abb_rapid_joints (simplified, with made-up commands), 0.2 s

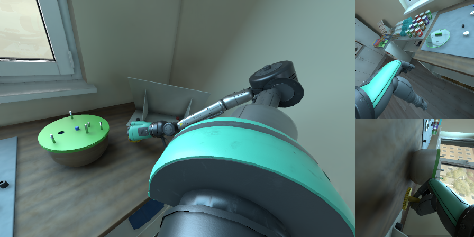R joints 50 120 -82 130 -63 -20 86, 414 -473 63, 64 -53 -56, 64 77 1, 0, tips 15 39 123, 17 49 124, 6 45 63, -10 44 56, -22 41 51. L joints 13 53 37 135 48 -116 37, 389 428 212, -1 -1 -100, -86 -51 1, 96, tips 15 12 123, 21 -106 124, 4 -106 125, -13 -107 122, -28 -104 102. Torso joints 185. Base. Head -69 28. Camera 122 -85 471, 22 -82 -53, -91 -36 19
T_ROB_R: MoveAbsJ [50.4,119.9,-81.9,130.5,-62.7,-20.1,85.8], v10, fine, tool0;
T_ROB_R: g_MoveTo 0.0;
T_ROB_R: Set_thumb [14.8,38.8,122.9];
T_ROB_R: Set_index [17.1,49.0,123.8];
T_ROB_R: Set_middle [6.5,45.4,62.8];
T_ROB_R: Set_ring [-9.8,43.5,55.6];
T_ROB_R: Set_little [-21.8,41.4,50.7];
T_ROB_L: MoveAbsJ [13.2,52.7,36.6,134.5,48.1,-115.9,36.8], v10, fine, tool0;
T_ROB_L: g_MoveTo 96.0;
T_ROB_L: Set_thumb [15.1,12.0,123.1];
T_ROB_L: Set_index [21.1,-105.7,124.2];
T_ROB_L: Set_middle [4.0,-106.2,125.3];
T_ROB_L: Set_ring [-12.5,-106.9,121.5];
T_ROB_L: Set_little [-28.1,-104.4,102.2];
Set_torso [184.8];
Set_base [0.0,0.0,0.0];
Set_head [-69.0,28.2];

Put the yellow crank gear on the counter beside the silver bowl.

T_ROB_R: MoveAbsJ [55.6,118.4,-84.8,129.1,-86.3,-14.5,104.0], v150, fine, tool0;
T_ROB_R: g_MoveTo 0.5;
T_ROB_R: Set_thumb [17.0,51.3,118.1];
T_ROB_R: Set_index [19.1,37.1,118.7];
T_ROB_R: Set_middle [6.5,45.4,62.7];
T_ROB_R: Set_ring [-9.9,43.7,55.4];
T_ROB_R: Set_little [-21.4,41.5,50.7];
T_ROB_L: MoveAbsJ [12.9,52.5,36.5,134.5,47.9,-115.6,36.7], v10, fine, tool0;
Set_torso [186.2];
Set_base [0.0,-0.1,0.0];
Set_head [-68.9,28.2];
